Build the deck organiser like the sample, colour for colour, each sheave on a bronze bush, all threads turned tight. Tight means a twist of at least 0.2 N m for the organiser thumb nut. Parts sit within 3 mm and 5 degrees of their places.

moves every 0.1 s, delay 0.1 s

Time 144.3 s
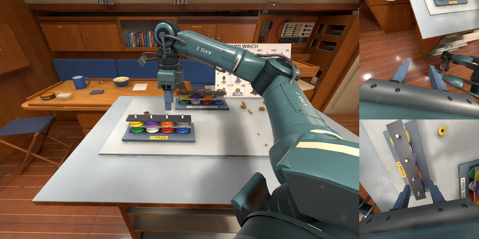C533 R495561367499600501509499600045e562530343 L388550259527581552589501454050e388530159 E460533

R548502518501509501500e536505487
R549505518501509501500
R548506517501508501500
R548508518500508501500
R547508518500509501500
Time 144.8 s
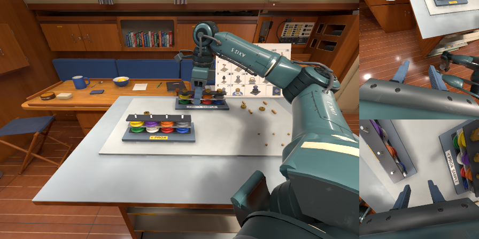C533 R524563378497600503526498597045e583534335 L388550259527581552589501454050e388530159 E460533

R547508518501509501500
R548508518501509502500
R548508518501508502500
R547508517501508501500
R548508517501509501500
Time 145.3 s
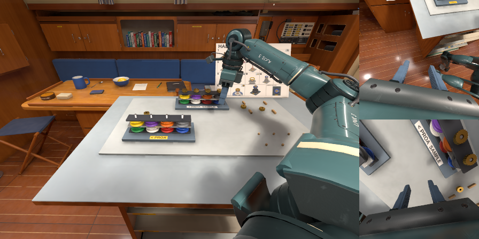C533 R547567387494600505540498592045e593538329 L388550259527581552589501454050e388530159 E460533

R548508518501509501500
R547507518500508501500
R547507518500508502500
R547508518501509502500
R548508518501509501500
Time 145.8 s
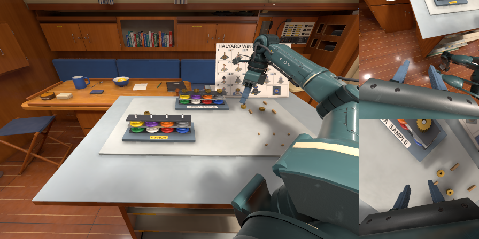C533 R573571397492599506554499584045e597540325 L388550259527581552589501454050e388530159 E460533

R547508518501508501500
R545511517501508501500
R543514516500508501500
R531517512500506501500
R517519508501503500500
